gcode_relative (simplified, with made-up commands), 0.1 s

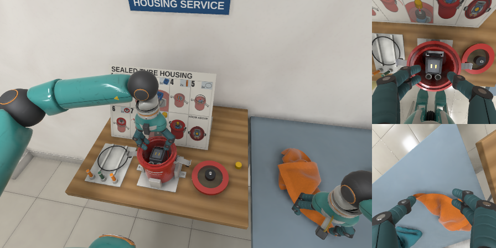R 362 -478 96, 12 -6 -99, 50 87 1, 71, tips 0 -44 145, 12 44 147, -12 43 147. L 472 6 166, 0 1 -100, 2 -100 -1, 51, tips 0 35 146, 12 -34 147, -12 -34 147. Base. Camera 101 -188 702, 66 16 -74, 21 -98 -3

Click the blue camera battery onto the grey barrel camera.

T1 G91 G1 X0.1 Y0.0 Z7.1 A-0.2 B-0.4 C0.0 S70.9
T2 G91 G1 X0.0 Y0.0 Z8.2 A-0.2 B-0.4 C0.0 S51.7
